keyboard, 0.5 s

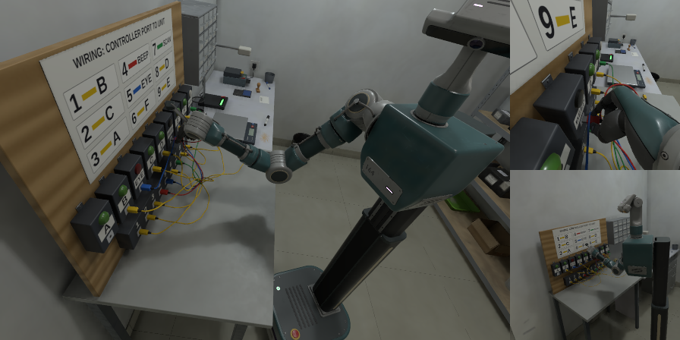R -218 557 784, -57 81 13, 20 -2 98, 2, tips 8 35 123, 16 59 126, 7 45 62, -10 43 56, -21 41 51. Base. Camera 1562, 10 65 76, 99 -15 0

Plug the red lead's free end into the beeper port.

> d9 r2 w1 x2 thumb 0 1 -1 index 1 -1 -1
